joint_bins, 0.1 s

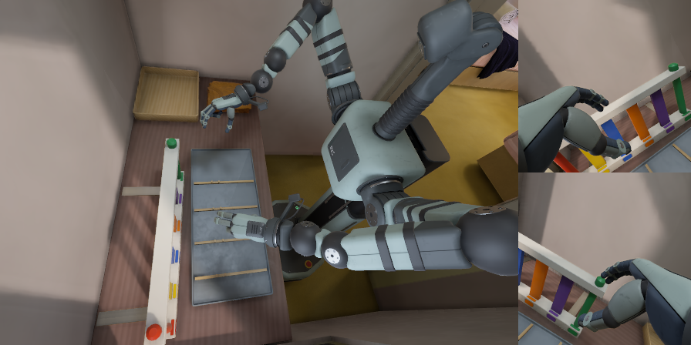R joints 152 43 28 130 15 21 -12, 509 -128 1125, 26 46 -85, 96 0 29, 63, tips 13 1 104, 19 77 105, 6 77 105, -9 34 55. L joints 169 26 -9 136 -20 16 -19, 474 181 1133, 28 -45 -85, -95 1 -32, 62, tips 13 -2 104, 20 -76 105, 5 -77 105, -8 -34 55. Torso joints 776. Base. Camera 546 391 1727, -22 -49 -84, -98 11 19

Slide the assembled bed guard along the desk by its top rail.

134 135 124 132 129 127 124 199 128 128 128 128 128 128 128 128 128 128 128 128 128 128 128 128 128 128 128 197 128 128 128 128 128 128 128 128 128 128 128 128 128 128 128 128
